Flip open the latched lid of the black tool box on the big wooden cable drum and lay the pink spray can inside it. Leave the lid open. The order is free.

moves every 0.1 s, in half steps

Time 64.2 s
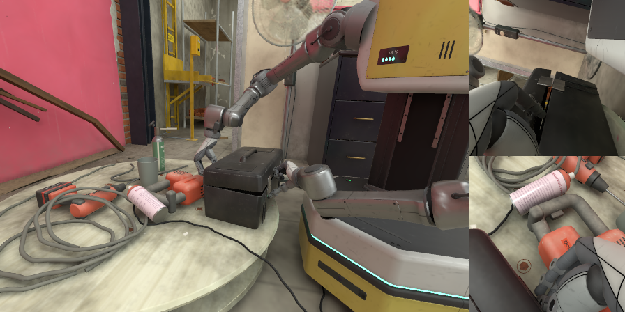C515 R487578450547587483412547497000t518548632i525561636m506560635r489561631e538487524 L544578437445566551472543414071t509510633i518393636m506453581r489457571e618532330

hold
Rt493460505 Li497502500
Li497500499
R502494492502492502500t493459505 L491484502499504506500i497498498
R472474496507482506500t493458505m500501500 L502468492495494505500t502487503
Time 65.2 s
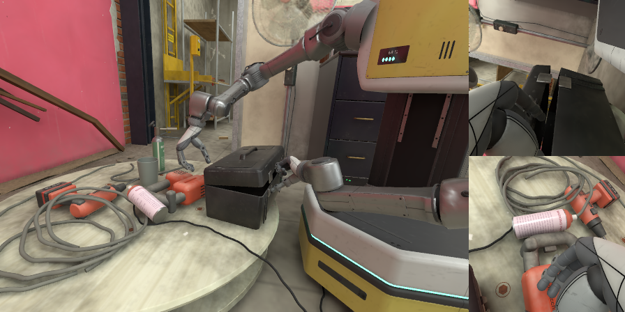C515 R469566448537593507411537474047t512509635i525572635m506572635r489573631e527481518 L545574436441566547476541412062t510503635i516396636m506453581r489457571e618530325

R426448480513468515500t502514499i500512500m500512500r500512500 Lt499509498i499499500
R422448471513466515500t501503499i500511500m500512500r500512500 Li499500500
R418450464513466515500t499495499i500511500m500511500r500512500
R421470449516468513500t499491500i500511500m500511500r500511500 Li500501500
R428494436518470512500t498489500i500511500m500511500r500511500
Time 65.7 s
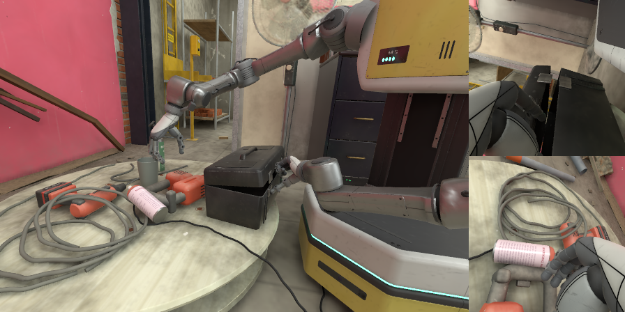C515 R448557439521594527418532453062t512512634i525590635m506590635r489591631e515479506 L545574435441566547476541412068t509510633i516398636m506453581r489457571e618530325

R449528422520470512500t498490500i500510500m500510500r500509500 Li500499500
R475552417522472513500r500506500
R491564414522472511500
R494556413524472511500
R492540410522470511500e480530400
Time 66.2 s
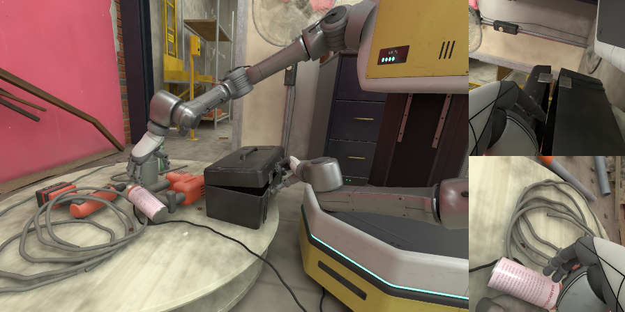C515 R440569419504587549429537440078t511504634i525598635m506598635r489598631e507490481 L545574435441566547476541412069t509510633i517398637m506453581r489457571e617530325

R489522406520470512500
R489524426518470512500 Li498498499
R492540460518470510500
R496540489512478509500 Li498497499
R498520500
